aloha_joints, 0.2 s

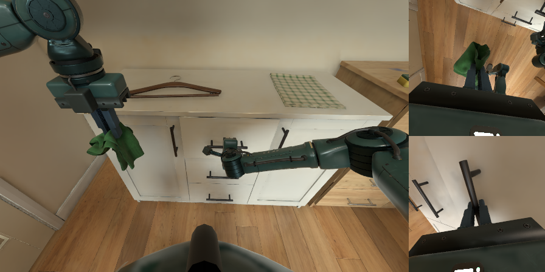R joints 77 24 -114 94 7 -67 20, 595 -94 671, 87 -3 -50, 50 -2 87, 12. L joints 111 52 -87 114 110 -101 65, 386 202 927, 0 0 -100, 1 -100 0, 8. Torso joints 218. Base. Head 0 41. Camera 115 0 1154, 75 0 -66, 0 -100 0
[1.935, 0.902, -1.522, 1.996, 1.918, -1.771, 1.142, 0.07, 1.347, 0.419, -1.996, 1.636, 0.124, -1.168, 0.358, 0.11, 0.218, 0.000, 0.000, 0.000, 0.000, 0.721]

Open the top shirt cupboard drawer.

[1.935, 0.903, -1.522, 1.999, 1.918, -1.771, 1.145, 0.04, 1.320, 0.457, -2.003, 1.801, 0.075, -1.307, 0.387, 0.00, 0.219, 0.000, 0.000, 0.000, -0.001, 0.721]
